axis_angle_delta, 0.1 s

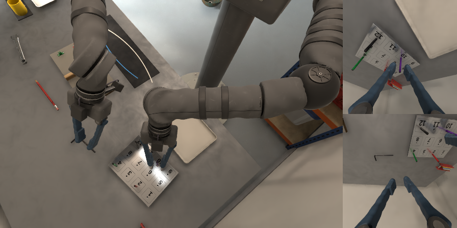R 784 -68 175, 53 7 -85, -14 99 -1, 24. L 696 117 70, 36 21 -91, -50 87 0, 25. Camera 768 188 760, -32 -18 -93, -60 80 5

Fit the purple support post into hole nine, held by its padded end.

right position: 0.0 0.0 0.0
left position: 0.0 0.0 -0.3; rotation: -0.53 -0.61 0.59 0.2
